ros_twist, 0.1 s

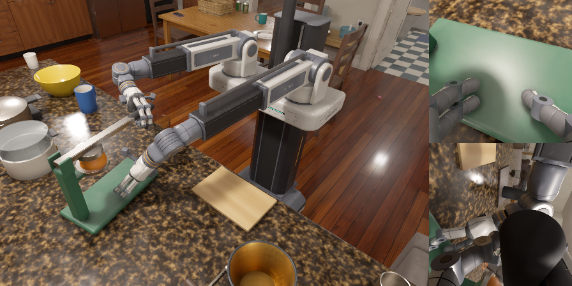R 666 -61 194, 29 90 -31, -12 36 93, 0, tips 0 -5 144, 12 6 146, -12 7 147. L 801 -26 37, 41 -51 -76, -85 -52 -11, 47, tips 0 33 145, 12 -32 147, -12 -32 146. Camera 1118 632 750, -59 -52 -62, -67 74 2

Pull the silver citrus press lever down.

right_twist: {linear: {x: -0.002, y: -0.006, z: -0.008}, angular: {x: 0.00, y: 0.00, z: 0.00}}
right_gripper: {position: 0.000}
right_thumb: {thumb_x: 0.000, thumb_y: 0.104, thumb_z: -0.048}
right_index: {index_x: 0.000, index_y: -0.083, index_z: -0.040}
right_middle: {middle_x: 0.000, middle_y: -0.080, middle_z: -0.038}
left_twist: {linear: {x: 0.000, y: 0.000, z: 0.000}, angular: {x: 0.00, y: 0.00, z: 0.00}}
left_gripper: {position: 0.055}
left_thumb: {thumb_x: 0.000, thumb_y: 0.000, thumb_z: 0.000}
left_index: {index_x: 0.000, index_y: 0.000, index_z: 0.000}
left_middle: {middle_x: 0.000, middle_y: 0.000, middle_z: 0.000}
